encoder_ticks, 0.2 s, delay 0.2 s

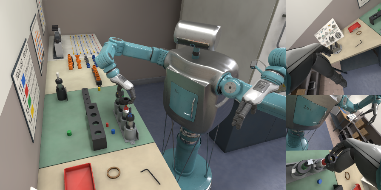R joints 118 35 -96 88 136 -78 -65, 474 -101 1035, 0 0 -100, -43 90 0, 34, tips 15 23 124, 23 72 125, 6 72 125. L joints 36 91 34 120 102 -109 32, 339 411 1181, 0 0 -100, -100 0 0, 96, tips 15 12 123, 21 -106 124, 4 -106 125. Torso joints 233. Base. Camera 980 618 1604, -56 -65 -52, -77 63 4
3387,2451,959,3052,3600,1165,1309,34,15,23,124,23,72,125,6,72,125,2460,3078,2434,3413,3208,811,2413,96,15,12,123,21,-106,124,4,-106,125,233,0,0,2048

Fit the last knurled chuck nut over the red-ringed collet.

3351,2460,930,3077,3576,1214,1286,19,16,41,120,22,62,123,6,64,123,2459,3077,2434,3414,3207,811,2414,96,15,12,123,21,-106,124,4,-106,125,233,0,0,2048
